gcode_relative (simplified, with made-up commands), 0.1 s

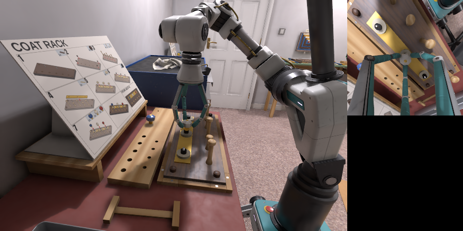R 507 35 71, 0 0 -100, -32 95 0, 34, tips 0 -23 199, 20 13 200, -20 12 200. Base. Camera 485 605 362, 11 -90 -42, -99 -13 3

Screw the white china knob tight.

G91 G1 X0.0 Y0.0 Z0.0 A0.2 B-0.1 C11.6 S38.8
